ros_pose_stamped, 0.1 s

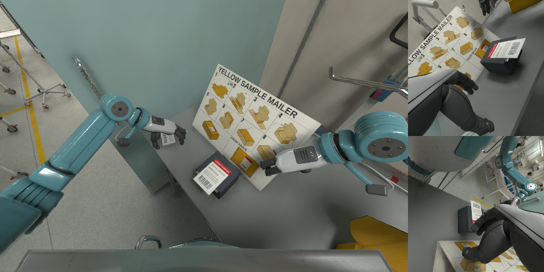R 315 -212 1036, 25 -6 -97, -1 100 -6, 39, tips 15 20 124, 21 74 126, 4 74 125. L 452 126 971, 0 -1 -100, -29 96 -1, 72, tips 15 -3 124, 21 -90 125, 4 -90 125. Base. Head 0 52. Camera 114 0 1452, 61 0 -79, 0 -100 0
right_pose: {position: {x: 0.3147, y: -0.2124, z: 1.0361}, orientation: {x: -0.010, y: 0.992, z: -0.030, w: 0.123}}
right_gripper: {position: 0.0389}
right_thumb: {thumb_x: 0.0150, thumb_y: 0.0200, thumb_z: 0.1243}
right_index: {index_x: 0.0215, index_y: 0.0741, index_z: 0.1256}
right_middle: {middle_x: 0.0038, middle_y: 0.0739, middle_z: 0.1254}
left_pose: {position: {x: 0.4524, y: 0.1257, z: 0.9707}, orientation: {x: 0.145, y: -0.989, z: 0.006, w: 0.000}}
left_gripper: {position: 0.0718}
left_thumb: {thumb_x: 0.0146, thumb_y: -0.0034, thumb_z: 0.1243}
left_index: {index_x: 0.0210, index_y: -0.0901, index_z: 0.1254}
left_middle: {middle_x: 0.0038, middle_y: -0.0903, middle_z: 0.1255}
base: {forward: 0.0000, left: 0.0000, turn_left: 0.000}
head: {pan: -0.001, tilt: 0.909}

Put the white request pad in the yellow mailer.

right_pose: {position: {x: 0.3149, y: -0.2123, z: 1.0360}, orientation: {x: -0.010, y: 0.992, z: -0.030, w: 0.123}}
right_thumb: {thumb_x: 0.0152, thumb_y: 0.0204, thumb_z: 0.1244}
right_index: {index_x: 0.0215, index_y: 0.0741, index_z: 0.1255}
right_middle: {middle_x: 0.0039, middle_y: 0.0734, middle_z: 0.1254}
left_pose: {position: {x: 0.4914, y: 0.1397, z: 0.9557}, orientation: {x: 0.145, y: -0.989, z: 0.006, w: 0.001}}
left_gripper: {position: 0.0717}
left_thumb: {thumb_x: 0.0146, thumb_y: -0.0033, thumb_z: 0.1243}
left_index: {index_x: 0.0210, index_y: -0.0906, index_z: 0.1253}
left_middle: {middle_x: 0.0039, middle_y: -0.0899, middle_z: 0.1254}
base: {forward: -0.0001, left: 0.0000, turn_left: 0.000}
